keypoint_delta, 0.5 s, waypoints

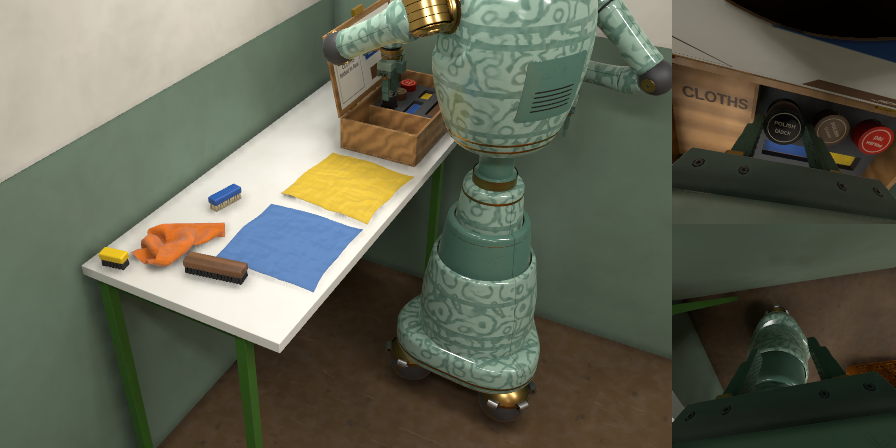R 660 1043 2003, 0 100 0, 92 0 -39, 64. L 167 974 2122, 0 100 0, 47 0 88, 53. Base. Camera 1075, 0 57 82, 100 0 0

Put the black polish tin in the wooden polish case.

R500500500 L501502500494500491504500508
